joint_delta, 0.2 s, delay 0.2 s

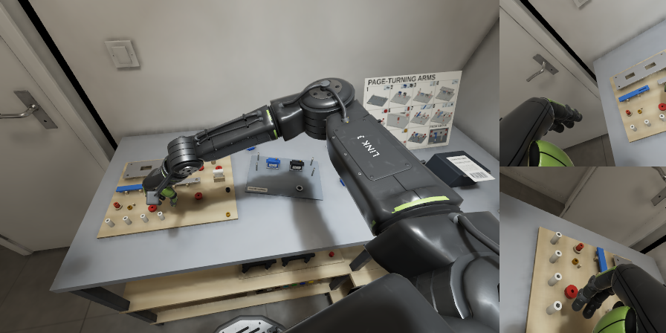R joints 95 17 -110 94 68 -40 42, 493 55 95, 1 0 -100, 65 76 1, 25, tips 15 27 125, 24 66 125, 6 66 125, -10 40 67, -21 39 60. L joints -2 120 34 125 104 -70 50, 376 268 377, 0 0 -100, -100 0 0, 96, tips 15 12 123, 21 -106 124, 4 -106 125, -13 -107 122, -28 -104 102. Torso joints 406. Base. Head -23 46. Camera 94 -38 577, 64 -27 -72, -39 -92 0

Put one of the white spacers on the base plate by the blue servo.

R501502500503499500501501t500500499i500500500m500500500r500500500l500500500 L501501501501501500502500 B526590502
